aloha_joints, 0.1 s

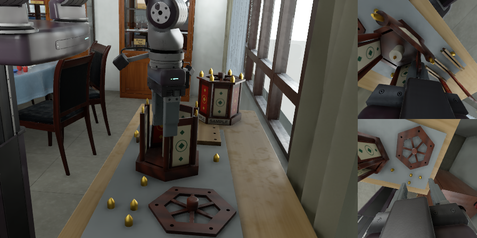R joints 14 39 15 105 0 21 -40, 431 -282 234, 1 0 -100, 44 -90 0, 58. L joints -26 44 33 86 -3 22 -120, 391 34 154, -7 6 -100, -51 86 8, 9. Torso joints 946. Base. Camera 497 -927 471, -5 94 -32, 100 7 4
[-0.451, 0.761, 0.583, 1.507, -0.061, 0.376, -2.096, 0.10, 0.246, 0.682, 0.259, 1.831, 0.007, 0.360, -0.705, 0.61, 0.946, 0.000, 0.000, 0.000]

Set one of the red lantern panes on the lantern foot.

[-0.452, 0.741, 0.611, 1.535, -0.075, 0.310, -2.081, 0.00, 0.246, 0.682, 0.259, 1.831, 0.007, 0.360, -0.705, 0.61, 0.946, 0.000, 0.000, 0.000]
